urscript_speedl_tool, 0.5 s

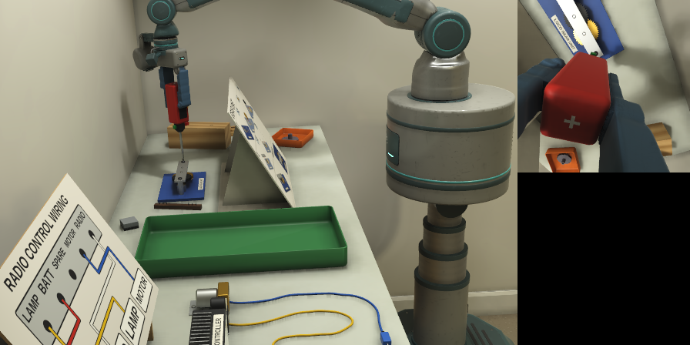R -257 437 1819, 1 100 -2, -72 2 69, 41. Base. Camera 657, -2 34 94, 100 5 0

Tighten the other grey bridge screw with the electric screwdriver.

speedl(in_tool([0.000, 0.000, 0.000, 0.00, 0.00, 0.00]), a=5)
rq_move(165)
set_base([0.000, 0.000, 0.000])
